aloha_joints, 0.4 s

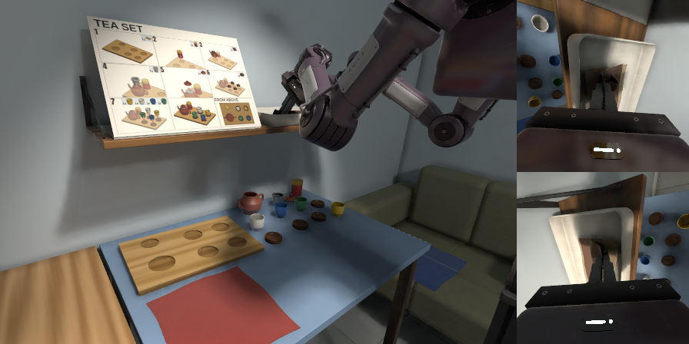R joints 19 3 -3 106 -39 -86 -48, 613 -174 405, 61 1 -79, -79 -1 -61, 2. L joints 33 5 -34 95 -23 -88 -32, 618 19 404, 61 1 -79, 79 1 61, 3. Torso joints 931. Base. Camera -109 695 502, 74 -59 -31, -61 -79 5
[0.574, 0.087, -0.590, 1.654, -0.408, -1.529, -0.560, 0.03, 0.339, 0.058, -0.045, 1.843, -0.679, -1.496, -0.841, 0.02, 0.931, 0.000, 0.000, 0.000]

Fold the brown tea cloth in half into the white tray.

[0.566, 0.087, -0.588, 1.667, -0.409, -1.539, -0.560, 0.00, 0.334, 0.051, -0.041, 1.852, -0.683, -1.505, -0.844, 0.00, 0.931, 0.000, 0.000, 0.000]
